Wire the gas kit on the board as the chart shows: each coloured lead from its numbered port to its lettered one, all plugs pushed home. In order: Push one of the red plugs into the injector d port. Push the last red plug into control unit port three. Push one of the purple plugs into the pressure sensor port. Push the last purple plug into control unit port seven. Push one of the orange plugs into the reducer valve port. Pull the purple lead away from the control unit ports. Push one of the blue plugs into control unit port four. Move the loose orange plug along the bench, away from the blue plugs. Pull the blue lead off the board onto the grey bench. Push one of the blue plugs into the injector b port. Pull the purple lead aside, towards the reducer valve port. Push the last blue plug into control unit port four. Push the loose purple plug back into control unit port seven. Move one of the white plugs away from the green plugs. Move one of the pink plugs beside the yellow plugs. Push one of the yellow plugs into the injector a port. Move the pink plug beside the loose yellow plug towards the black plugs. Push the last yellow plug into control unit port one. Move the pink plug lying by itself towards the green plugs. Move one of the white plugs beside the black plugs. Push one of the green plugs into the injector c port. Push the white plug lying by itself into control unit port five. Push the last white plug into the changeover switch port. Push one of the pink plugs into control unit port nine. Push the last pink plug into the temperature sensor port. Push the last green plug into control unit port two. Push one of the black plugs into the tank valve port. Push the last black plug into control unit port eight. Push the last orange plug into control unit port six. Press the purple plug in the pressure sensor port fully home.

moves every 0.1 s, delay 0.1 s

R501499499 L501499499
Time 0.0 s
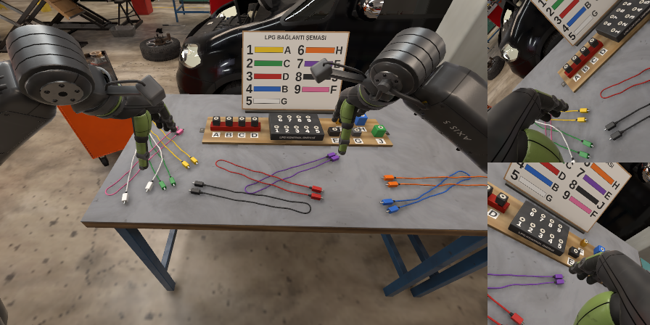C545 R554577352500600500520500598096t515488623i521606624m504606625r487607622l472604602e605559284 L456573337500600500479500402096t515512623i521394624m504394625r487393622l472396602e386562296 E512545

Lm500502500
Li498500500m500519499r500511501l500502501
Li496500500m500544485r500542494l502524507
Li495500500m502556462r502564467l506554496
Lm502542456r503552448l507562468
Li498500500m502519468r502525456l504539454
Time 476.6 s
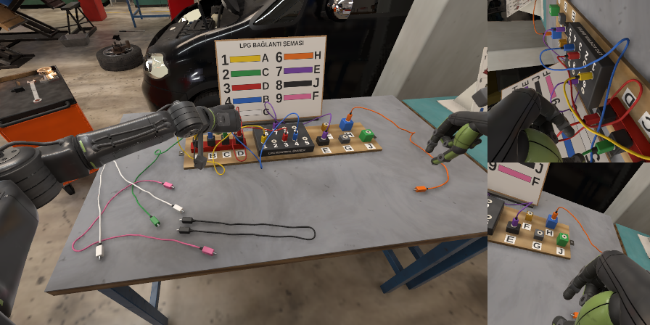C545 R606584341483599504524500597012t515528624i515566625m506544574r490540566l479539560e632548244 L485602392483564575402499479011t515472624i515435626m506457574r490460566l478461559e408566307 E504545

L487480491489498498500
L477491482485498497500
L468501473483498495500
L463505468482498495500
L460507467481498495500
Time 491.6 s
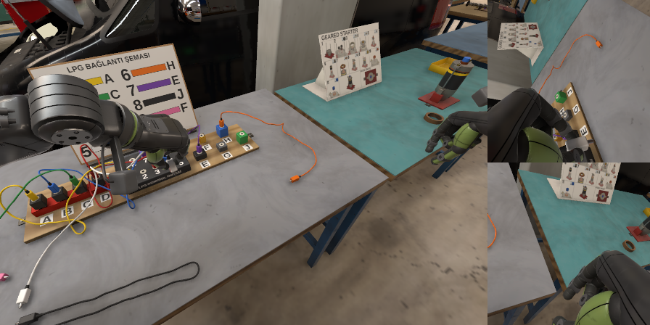C545 R606584341483599504524500597012t515528624i515566625m506544574r490540566l479539560e633548244 L461581332480594528418499442002t516466624i516442626m507455562r490457556l478458551e380552284 E504545

E510500
E535500
E568500
E596500
E608500
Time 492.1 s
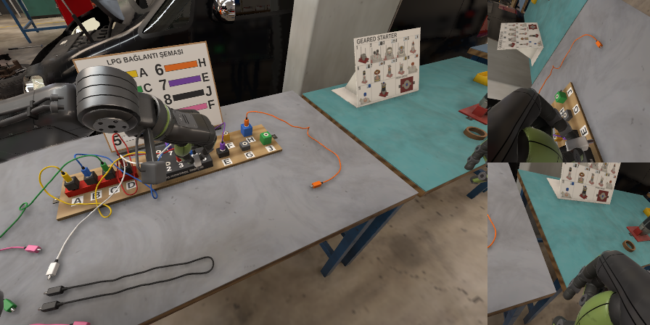C545 R623584321484599507540500592012t515528624i515566625m506544574r490540566l479539560e633548221 L480581337485594531410499457002t516466624i516442626m507455562r490457556l478458551e391552304 E514545

E600500
E574500
hold
hold
hold
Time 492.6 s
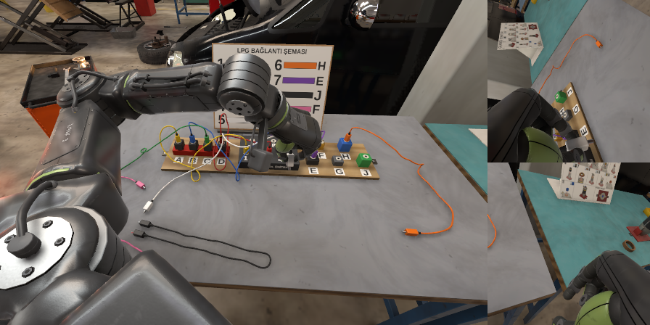C545 R650584262489599513575500567012t515528624i515566625m506544574r490540566l479539560e617548166 L526581336499594534400499499002t516466624i516442626m507455562r490457556l478458551e431552342 E538545

hold
hold
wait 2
L502500503502496500500
L506500508504492500500
L512502516507488500500
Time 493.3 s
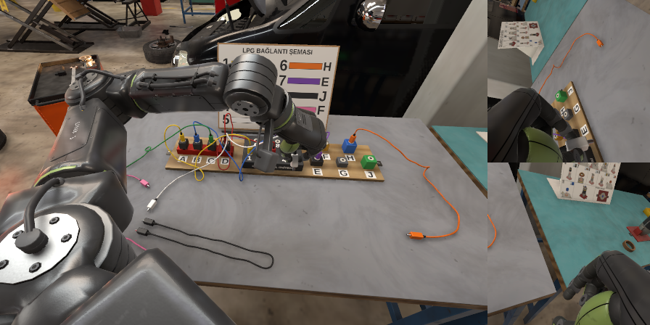C545 R650584260489599513575500566012t515528624i515566625m506544574r490540566l479539560e616548165 L528582336498593535400499497002t516466624i516442626m507455562r490457556l478458551e434552344 E539545

L516504522509485501500
L518507525509484501500t501483494i503518493
L520509527510483502500t501480493i504521492
L520512528510483503500t501477491i504523490
L520514528510483503500t502474490i504526488
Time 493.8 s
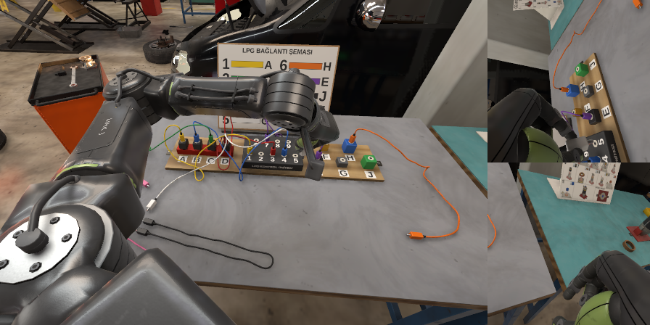C545 R650584260489599513575500566012t515528624i515566625m506544574r490540566l479539560e616548165 L536585349485587547405499470002t516465624i517442626m507455562r490457556l478458551e449553347 E539545

L520517528510483503500t504472488i501529485e539505500
L520519528509483504500t508470486i503531483e540503498
L520521529509483505500
L520523529509484505500t509469486i505531484
L517526529508484505500t509470486
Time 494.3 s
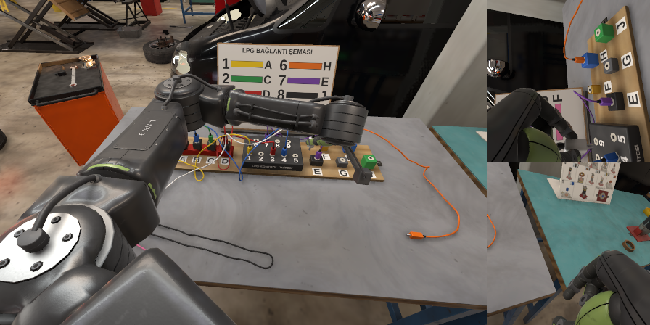C545 R650584260489599513575500566012t515528624i515566625m506544574r490540566l479539560e616548165 L547594365462577552419500441001t512465624i516443626m507455562r490457556l478458551e471556347 E539545

L512527528507483505500
L501527524507484506500
L490525520506486506500
L483523517504491504500
L480520515502496502500t505472488i505528486
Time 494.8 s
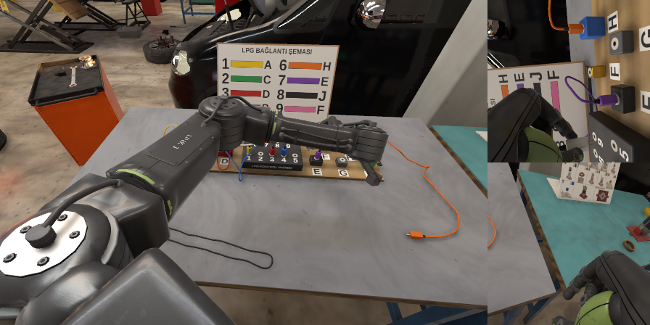C545 R650584260489599513575500566012t515528624i515566625m506544574r490540566l479539560e615548165 L550608378439565546440501420001t516465624i517443626m507455562r490457556l478458551e488564341 E539545

L483514511501499500500t504480493i503520492
L488509507t503485495i502515494
L494504503
hold
Lt501485495
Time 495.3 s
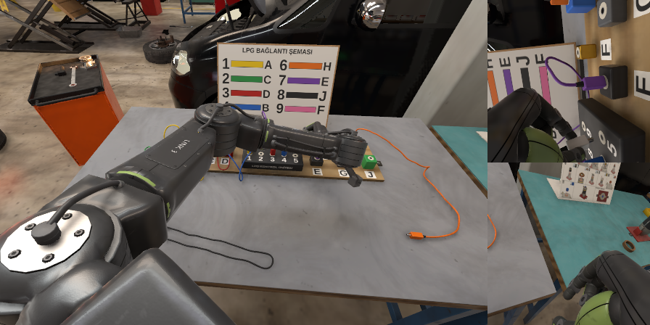C545 R650583260489599513575500566012t515528624i515566625m506544574r490540566l479539560e616548165 L543615384437563545443501418002t518466624i516442626m507455562r490457556l478458551e484567342 E539545

hold
hold
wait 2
Lt499485495
hold
L499501500499500501500
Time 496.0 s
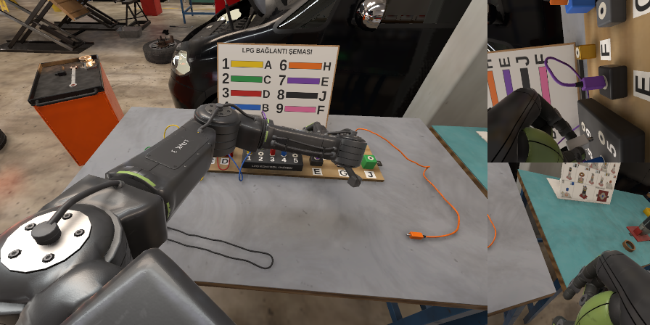C545 R650584260489599513575500566012t515528624i515566625m506544574r490540566l479539560e616548165 L543615384437563545443501418002t518466624i516442626m507455562r490457556l478458551e484567342 E539545

L499504500496500503500
L498506500495500503500e506497499
L498505500e504499499
L498503500
L499504499500500500500
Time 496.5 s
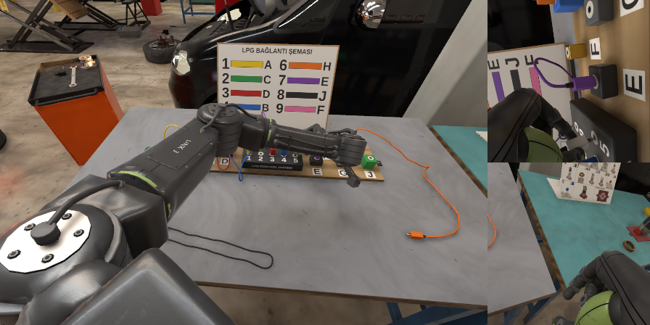C545 R650584260489599513575500566012t515528624i515566625m506544574r490540566l479539560e616548165 L543618384435563542443495418002t517466624i516442626m507455562r490457556l478458551e485567342 E539545

L499503500
hold
Lt500482494i503519493
Lt500479492i504522491
Lt501476491i505525489
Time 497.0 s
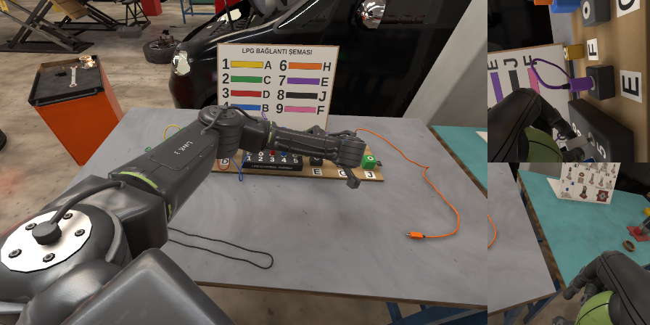C545 R650584260489599513575500566012t515528624i515566625m506544574r490540566l479539560e616548165 L543619384435563542443495418002t517465624i516442626m507455562r490457556l478458551e486568341 E539545

L498501499t502472488i506529486
L497503499t502470486i506532483
L497504499
L497505499
L497506499
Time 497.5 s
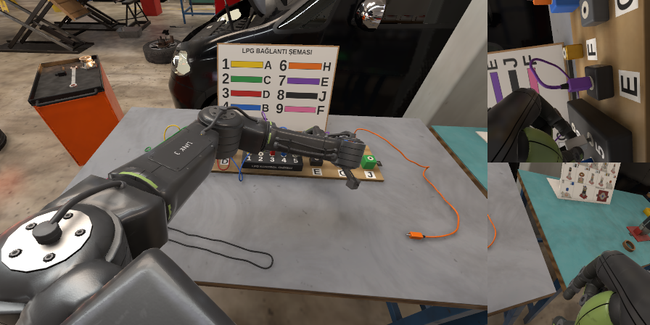C545 R650584260489599513575500566012t515528624i515566625m506544574r490540566l479539560e616548165 L543619384435563542443496418001t516464624i516442626m507455562r490457556l478458551e486568341 E539545

hold
hold
L497506499
L496508499
hold
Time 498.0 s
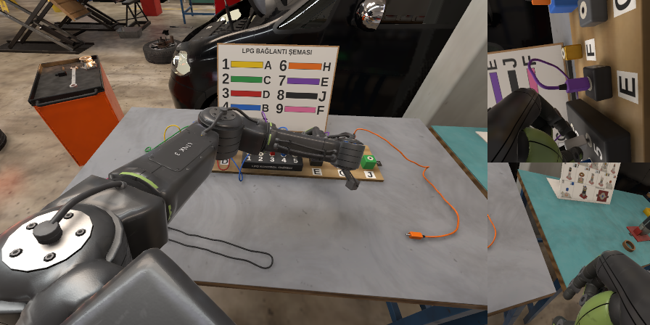C545 R650584260489599513575500566012t515528624i515566625m506544574r490540566l479539560e616548165 L543620384435563542443496418001t515464624i516442626m507455562r490457556l478458551e486569341 E539545

hold
L496508499
L495510498
L495510498
L495509499t505472487
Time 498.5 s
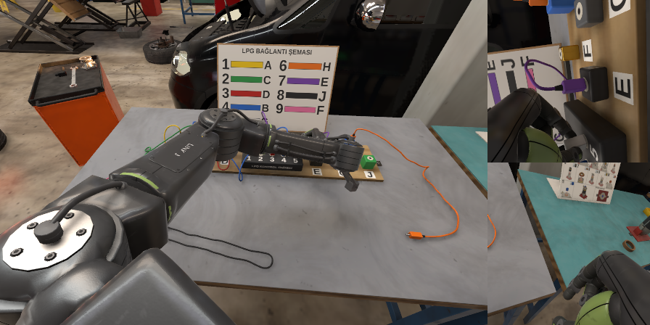C545 R650584260489599513575500566012t515528624i515566625m506544574r490540566l479539560e616548165 L543621384435563543443497418000t515463624i516441626m507455562r490457556l478458551e486569341 E539545

hold
hold
hold
L496505500
L497501501
L498500501
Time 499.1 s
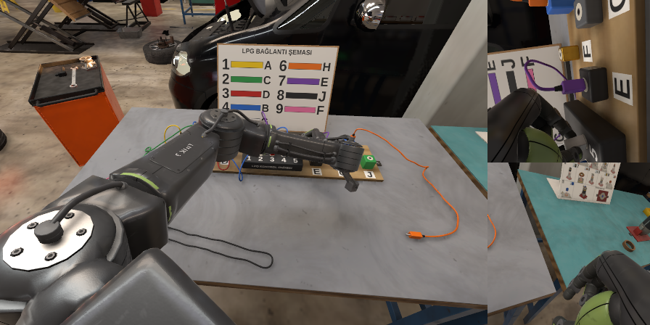C545 R650584260489599513575500566012t515528624i515566625m506544574r490540566l479539560e616548166 L543621384435563543443496418000t515464624i516441626m507455562r490457556l478458551e486570341 E539545

L497499500
L497499500
hold
hold
Lt501485495i503517494
Lt499500500i500501500
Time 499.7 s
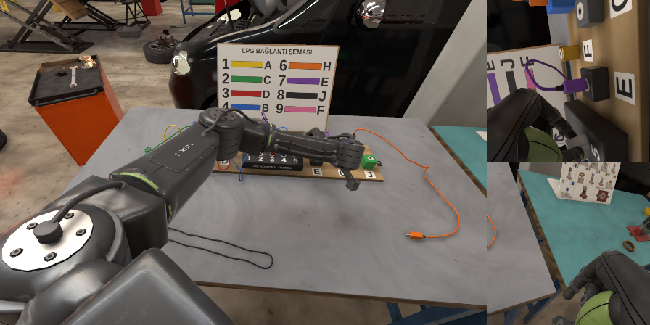C545 R650584260489599513575500566012t515528624i515566625m506544574r490540566l479539560e616548165 L543621384435563542443495418001t517464624i516442626m507455562r490457556l478458551e486569341 E539545

L498500500t500502500i500498500
Lt500504500i499496500
Lt500507500i499493499m500500502r500501502l500501501
Lt499507500i499493499m500501507r500502506l501503503
Lt499504500i499496499m500501505r500501504l501502505
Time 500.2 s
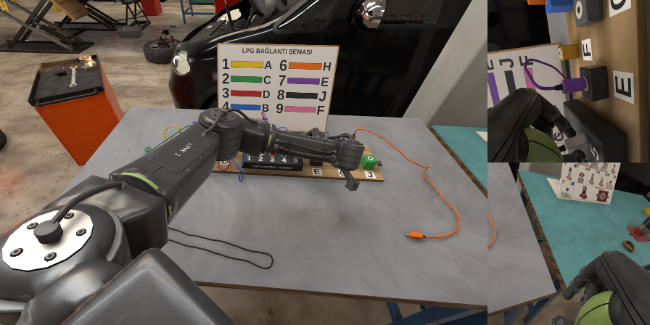C545 R650584260489599513575500566012t515528624i515566625m506544574r490540566l479539560e616548165 L543621384434563542443495418010t517470624i516436626m507455563r490458557l478459551e486569341 E539545

Li499500500m500501507r500503504
Lt499499500m500500505r500501505l500500502
Lm500500505l500500502
hold
Lm500500502r500500502l500500502
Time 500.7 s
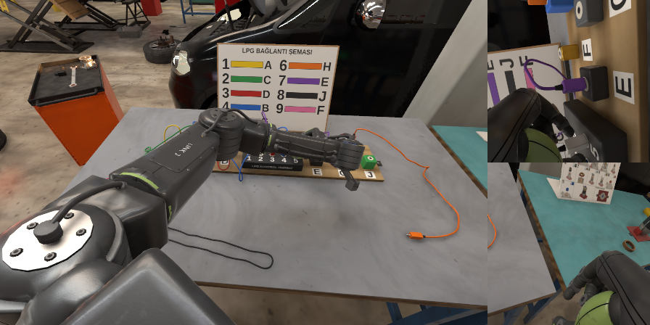C545 R650584260489599513575500566012t515528624i515566625m506544574r490540566l479539560e616548165 L543621384434563542443495418012t515472624i515434626m507456572r490460564l478461557e486569341 E539545

Lr500500501
L501497498l501500502
L504494496
L509488493
L513482491
L515477489
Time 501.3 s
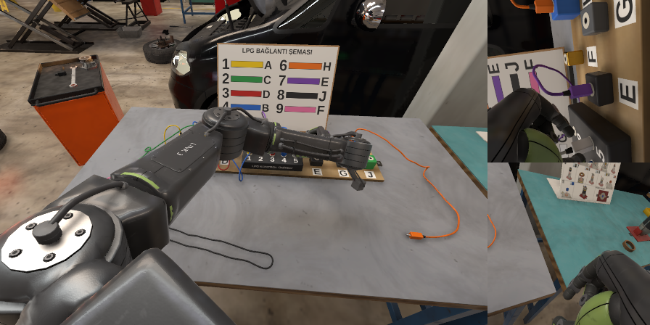C545 R650584260489599513575500566012t515528624i515566625m506544574r490540566l479539560e616548165 L546618381435563542443495418012t515472624i515434626m507457574r490460566l479461559e488568340 E539545

L515472489
L511472492e513485497
L504477497e507487499
L499477500499501498500e497487503
L496470500497503496500
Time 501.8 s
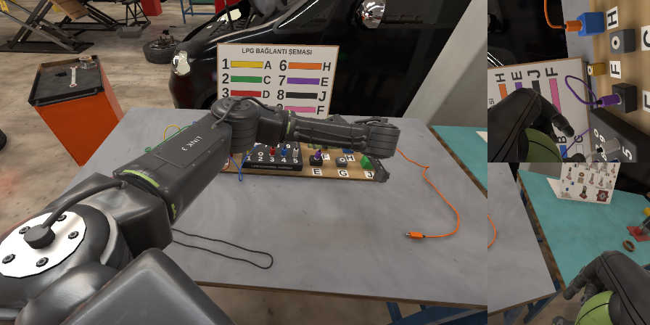C545 R650584260489599513575500566012t515528624i515566625m506544574r490540566l479539560e615548165 L552605378435563542443495418012t515472624i515434626m507457574r490460566l479461559e493562339 E539545

L489471498495506493500
L478480496493509490500
L467491495491511489500
L459498493490512489500
L455503492489511489500
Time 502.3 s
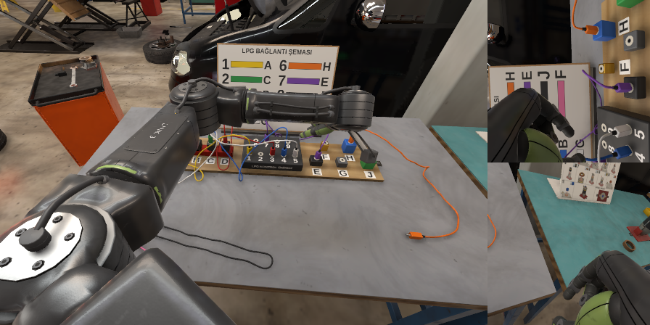C545 R650584260489599513575500566012t515528624i515566625m506544574r490540566l479539560e616548165 L543595376453577542430496428012t515472624i515434626m507456574r490460566l479461559e475557346 E539545

L453504492488511490500
L454504493488511491500e430498494
L454504493488511491500
L454504493487511491500
L454503493486511491500
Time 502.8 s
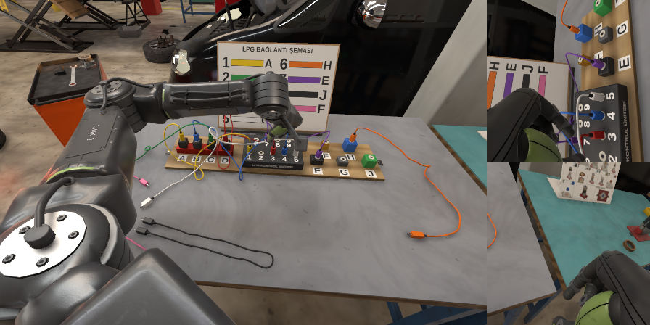C545 R650583260489599513575500566012t515528624i515566625m506544574r490540566l479539560e616548165 L520596371476592532416497446012t515472624i515434626m507457574r490460566l479461559e438557344 E539545

L454505493486511492500
L454505494486511493500
L455505494485511494500
L456504494485511494500
L456504494485511494500
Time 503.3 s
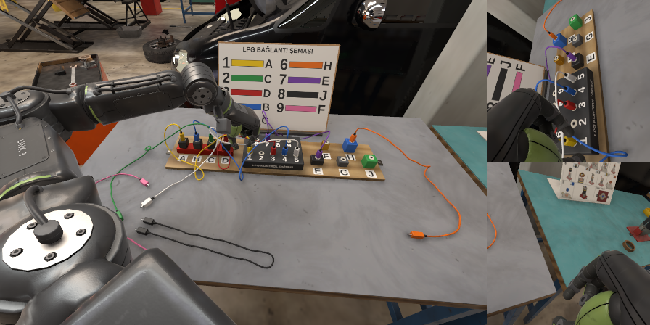C545 R650583260489599513575500566012t515528624i515566625m506544574r490540566l479539560e616548165 L497599367493599510406497465012t515472624i515434626m507457574r490460566l479461559e408554329 E539545

L456504494486511495500
L456505494485511496500
L456505494485511497500
L457504494485511497500
L457505493484511498500
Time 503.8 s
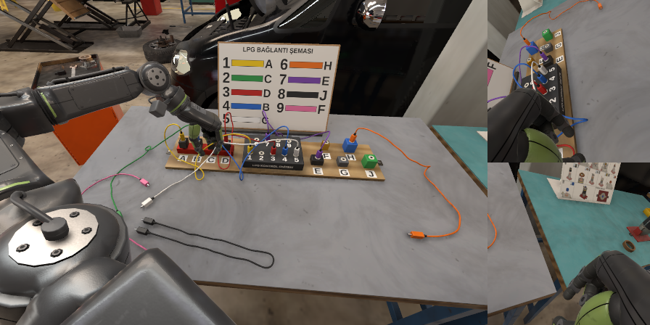C545 R650583260489599513575500566012t515528624i515566625m506544574r490540566l479539560e617548165 L473602363501599484401499486012t515472624i515434626m507457574r490460566l479461559e397550317 E539545

L457505493484511499500
L458505494485511500500
L458505493485512501500
L459506493484512502500
L463507494484511502500
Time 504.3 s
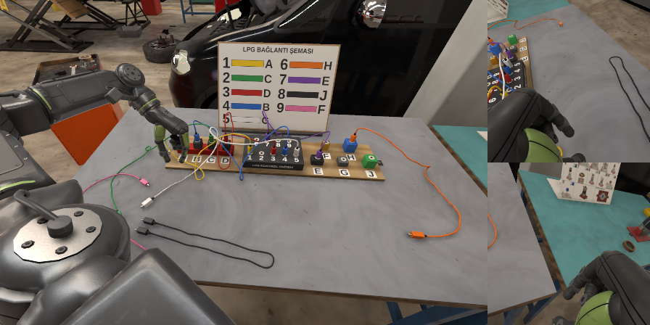C545 R650583260489599513575500566012t515528624i515566625m506544574r490540566l479539560e617548165 L450604359497590457400500507012t515472624i515434626m507456574r490460566l479461559e397550317 E539545

L470508495485511503500
L479513496487511504500
L490521497489509504500e519510519
L497523499493505503500
L499519500
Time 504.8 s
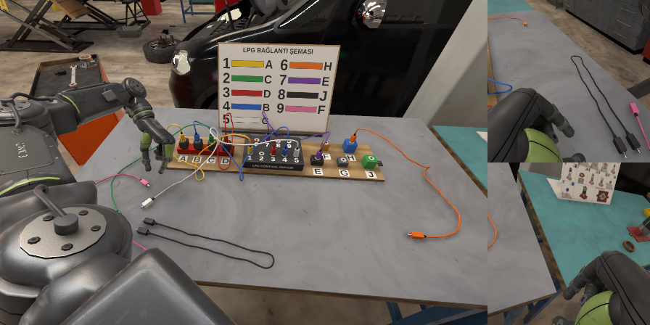C545 R650583260489599513575500566012t515528624i515566625m506544574r490540566l479539560e617548165 L438613356485577439403500524012t515472624i515434626m507456574r490460566l479461559e405556325 E539545

L500512499
L500503498500501500500
hold
hold
hold
hold
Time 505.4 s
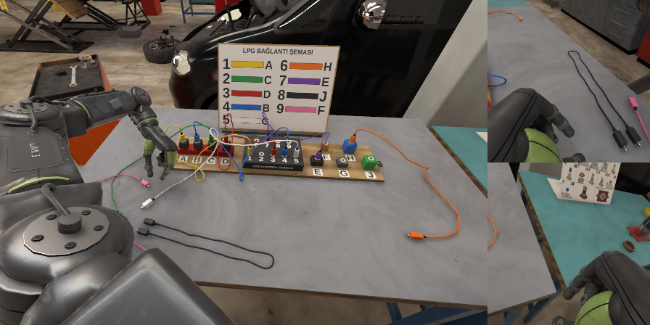C545 R650584260489599513575500566012t515528624i515566625m506544574r490540566l479539560e617548165 L438617356483576438403499526012t515472624i515434626m507456574r490460566l479461559e407558327 E539545

hold
L501498499
hold
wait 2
L499505497500507500500
L498510495500515500500
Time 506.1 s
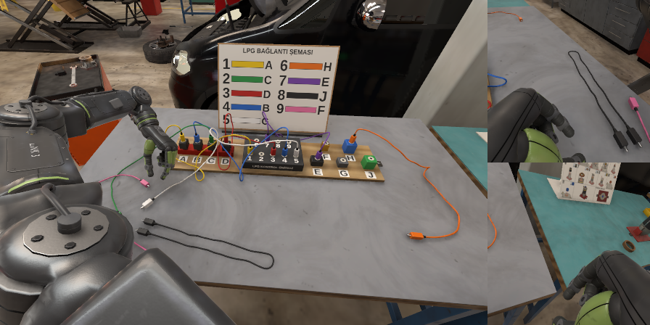C545 R650584260489599513575500566012t515528624i515566625m506544574r490540566l479539560e617548165 L438617356482577438404499527012t515472624i515434626m507457574r490460566l479461559e407558327 E539545

L499512495500518500500
L499512495500519500500
L498513494500519500500
L498512494500517500500
L499506496500511500500
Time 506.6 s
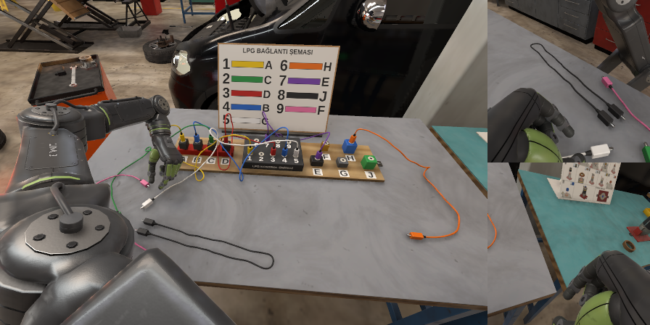C545 R650584260489599513575500566012t515528624i515566625m506544574r490540566l479539560e616548165 L436625354463577447418500557012t515472624i515434626m507456574r490460566l479461559e412562331 E539545

L499501498
L499499499
hold
hold
hold
L496502494
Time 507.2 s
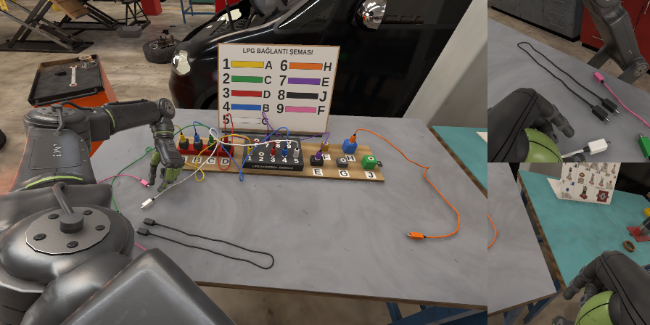C545 R650584260489599513575500566012t515528624i515566625m506544574r490540566l479539560e617548165 L436626353459577450422500563012t515472624i515434626m507456574r490460566l479461559e414563332 E539545

L492506489
L490507487
L491507487
L493507489
L494508492
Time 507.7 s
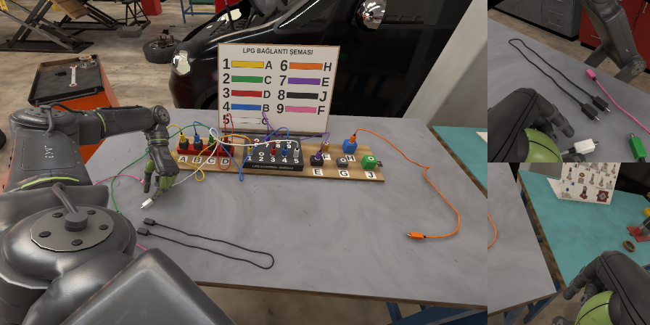C545 R650584260489599513575500566012t515528624i515566625m506544574r490540566l479539560e617548165 L432629348459576450422499563012t515472624i515434626m507456574r490460566l479461559e410561329 E539545

L495508494
L496507495
L497505496
L498502497
L499500498
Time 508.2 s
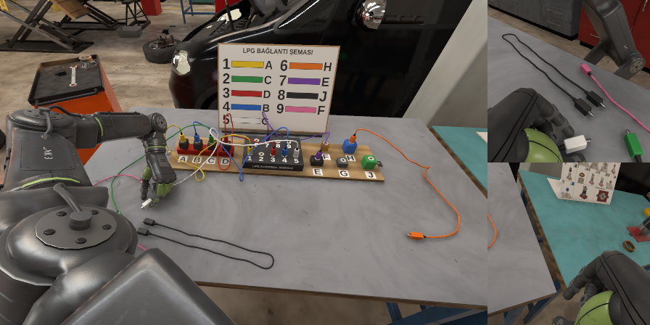C545 R650584260489599513575500566012t515528624i515566625m506544574r490540566l479539560e617548165 L430633345459576450422500562012t515472624i515434626m507456574r490460566l479461559e409562328 E539545

hold
hold
Lt500495500i501506500
hold
Li501506500
Lt500496500i501506500
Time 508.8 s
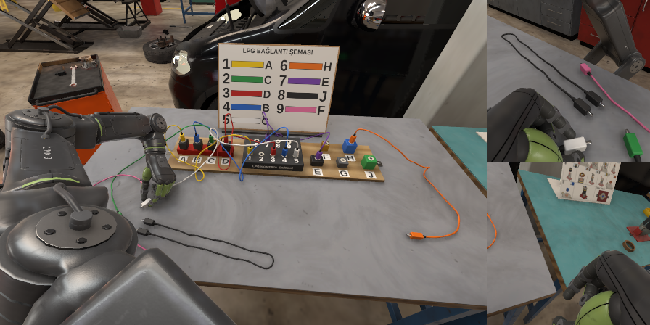C545 R650584260489599513575500566012t515528624i515566625m506544574r490540566l479539560e617548165 L429634345460576450422500562005t515468624i516439626m507456574r490460566l479461559e408562328 E539545

Lt500496500i501506500
Lt500496499i501506498
Lt501484495i502517493m500500498r500499498l500500499
Lt503473488i505526486m500500497r500500497l500500497
Lt504470486i506529485
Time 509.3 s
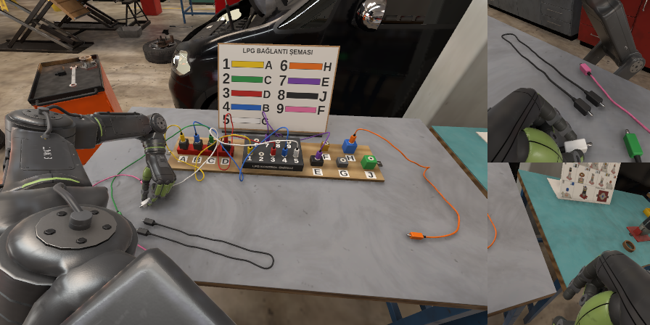C545 R650584260489599513575500566012t515528624i515566625m506544574r490540566l479539560e617548165 L429634345460577450422500562002t515467625i516443625m507456573r490460565l479461559e408562328 E539545

Lt504469486i506529485m500500497r500500497
Lm500500497r500500497l501499498
Lm500500497l501499498
Lm500500497r500500497l501499498
L501494498501498500500m500500497l500500498
L504485496502496498500
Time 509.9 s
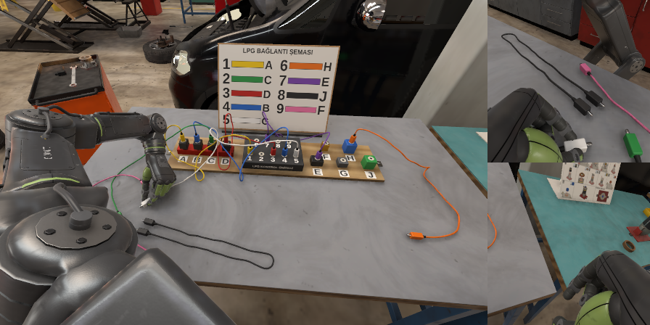C545 R650584260489599513575500566012t515528624i515566625m506544574r490540566l479539560e617548165 L430633345460577450422499562001t515466624i516443625m507456567r490460560l479460554e408562328 E539545

L509476494505493497500m500500497r500499498l500500498
L515472493507491496500
L524471492508490495500
L533471492509489494500m500499498r500499499l500499499
L540473492510488494500
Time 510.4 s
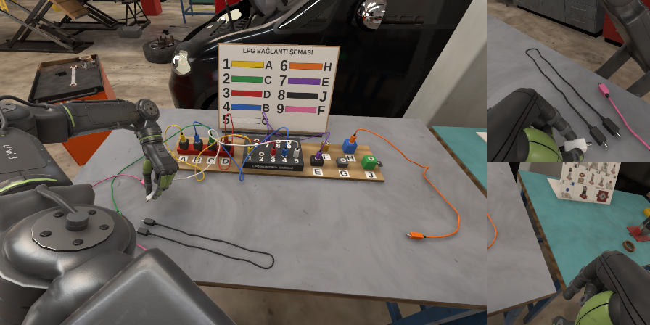C545 R650584260489599513575500566012t515528624i515566625m506544574r490540566l479539560e617548165 L439621342472584454413499550001t515466624i516443625m507456564r490459558l479460552e401553321 E539545

L544476492512488494500e487492485
L547478493512489494500r500499499l500499499
L548479493512489494500
L549481493512489495500
L550485493513490496500
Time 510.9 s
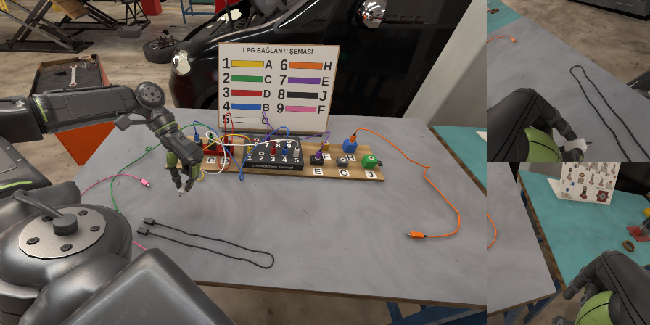C545 R650583260489599513575500566012t515528624i515566625m506544574r490540566l479539560e617548165 L464608339489595470405499530002t515466624i516443625m507455563r490458556l478458551e395548314 E539545

L550488493513491496500
L552491493513491496500
L553494494514491497500
L553496494514492498500
L553496494514493498500
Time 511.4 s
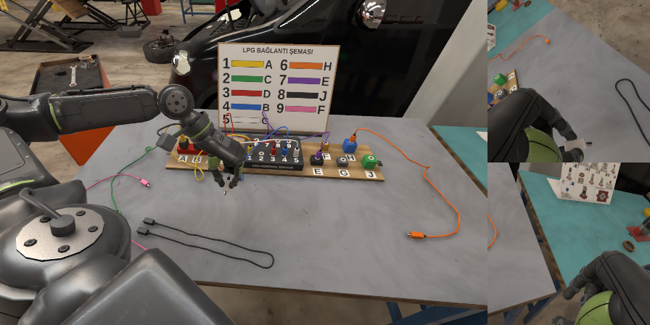C545 R650583260489599513575500566012t515528624i515566625m506544574r490540566l479539560e617548165 L492604336497600493401498514002t515466624i516443625m507455563r490458556l478458551e398550319 E539545

L554496493514493498500e535513533
L554497492514493498500e544511535
L553498491513493498500e552512534
L553500489513494499500
L553501488513496499500
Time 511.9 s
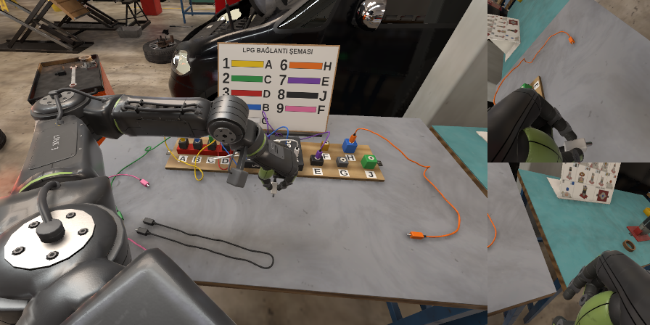C545 R650583260489599513575500566012t515528624i515566625m506544574r490540566l479539560e616548165 L521602333499599517400499501002t515466624i516443625m507455563r490458556l478458551e419558336 E539545

L552503486512497500500
L552504485511497500500
L551504485512498500500
L550505484512498500500
L550504484511498500500e569504493
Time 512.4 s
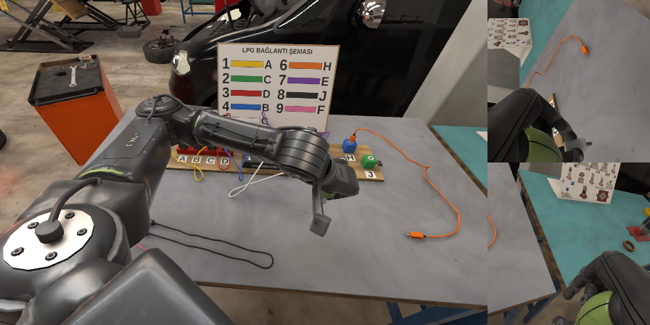C545 R650583260489599513575500566012t515528624i515566625m506544574r490540566l479539560e616548165 L549604326497593537400499495002t515466624i516443625m507455563r490458556l478458551e457565346 E539545

L551504485511498500500e566501488
L539503488509499500500
L517502494
L502500499502500500500
hold
